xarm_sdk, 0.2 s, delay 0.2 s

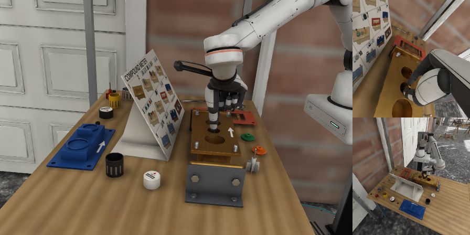R 621 141 128, -2 -5 -100, -42 -91 5, 3, tips 21 50 176, 22 83 178, 9 64 90, -14 60 80, -32 59 73. Base. Camera 868 982 516, -13 -91 -40, -99 12 6
arm.set_servo_cartesian([620.8, 140.9, 128.0, 176.9, 0.1, -24.6])
arm.set_gripper_position(18)
arm.move_thumb(21.4, 49.6, 176.2)
arm.move_index(22.3, 83.2, 178.2)
arm.move_middle(9.1, 64.3, 89.9)
arm.move_ring(-14.3, 60.4, 79.6)
arm.move_little(-31.5, 59.4, 72.5)
base.move(0.0, 0.0, 0.0)

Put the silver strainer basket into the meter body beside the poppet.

arm.set_servo_cartesian([620.7, 141.1, 129.9, 176.9, 0.1, -24.6])
arm.set_gripper_position(42)
arm.move_thumb(21.5, 46.4, 176.2)
arm.move_index(21.8, 87.1, 178.3)
arm.move_middle(9.1, 62.0, 102.7)
arm.move_ring(-14.2, 58.0, 87.3)
arm.move_little(-29.7, 55.9, 82.0)
